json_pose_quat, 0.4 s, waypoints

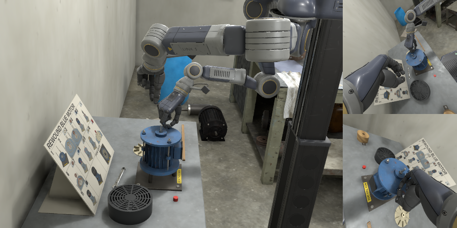R 397 -59 193, 3 4 -100, 73 68 5, 0, tips 16 35 106, 19 55 109, 7 45 63, -10 43 56, -22 41 51. L 446 195 423, 0 0 -100, -16 99 0, 3, tips 15 -38 125, 23 -55 125, 6 -56 125, -10 -40 66, -21 -39 59. Base. Camera 406 1308 898, -1 -90 -43, -100 -2 5
{"right": {"position": [0.397, -0.059, 0.193], "rotation": [0.009, 0.400, 0.916, 0.023], "gripper": 0.000, "thumb": [0.016, 0.035, 0.106], "index": [0.019, 0.055, 0.109], "middle": [0.007, 0.045, 0.063], "ring": [-0.010, 0.043, 0.056], "little": [-0.022, 0.041, 0.051]}, "left": {"position": [0.446, 0.195, 0.423], "rotation": [0.000, 0.079, -0.997, -0.001], "gripper": 0.003, "thumb": [0.015, -0.038, 0.125], "index": [0.023, -0.055, 0.125], "middle": [0.006, -0.056, 0.125], "ring": [-0.010, -0.040, 0.066], "little": [-0.021, -0.039, 0.059]}, "base": [0.000, 0.000, 0.000]}

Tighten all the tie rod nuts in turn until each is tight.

{"right": {"position": [0.398, -0.059, 0.190], "rotation": [0.011, 0.458, 0.889, 0.020], "thumb": [0.021, 0.061, 0.088], "index": [0.025, 0.030, 0.088]}, "left": {"position": [0.447, 0.195, 0.422], "middle": [0.006, -0.057, 0.125]}}
